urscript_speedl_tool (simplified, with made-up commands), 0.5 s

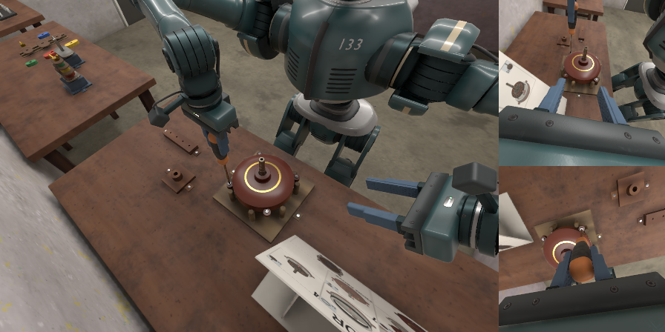R -100 380 323, 0 100 0, -74 0 68, 29. L 162 350 171, -64 54 55, 68 7 73, 54. Base. Camera 623, -7 82 57, 100 8 0

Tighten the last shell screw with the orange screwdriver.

right: speedl(in_tool([0.003, 0.000, -0.010, 0.03, -0.02, 1.59]), a=5)
right: rq_move(254)
left: speedl(in_tool([0.000, 0.000, 0.000, 0.00, 0.00, 0.00]), a=5)
left: rq_move(129)
set_base([0.000, 0.000, 0.000])
